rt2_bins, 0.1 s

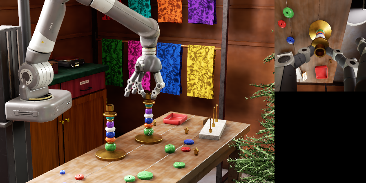R 536 110 211, 0 0 -100, -95 32 0, 22, tips 0 -24 176, 30 95 176, 0 21 178, -30 95 176. Camera 934 -1740 669, -23 95 -23, 97 24 0

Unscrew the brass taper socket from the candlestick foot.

0 128 128 128 128 128 128 242 128 128 128 128 128 128 128 128 128 128 128 128
